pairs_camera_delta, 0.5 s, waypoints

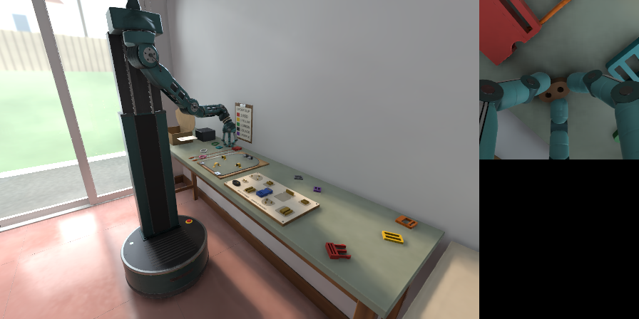R -70 -102 1500, 0 93 36, -89 -17 42, 20, tips 0 -19 152, 16 9 152, -16 9 152. Base. Camera 463, 0 -93 -36

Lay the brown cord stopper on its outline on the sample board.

position x=+0 y=-9 z=-5 rotation rx=+0.3 ry=+0.4 rz=-0.4 grip=-14 thumb thumb_x=+0 thumb_y=+4 thumb_z=-2 index index_x=-4 index_y=-2 index_z=-2 middle middle_x=+5 middle_y=-4 middle_z=-2 | base forward=+0 left=+0 turn_left=+0.0
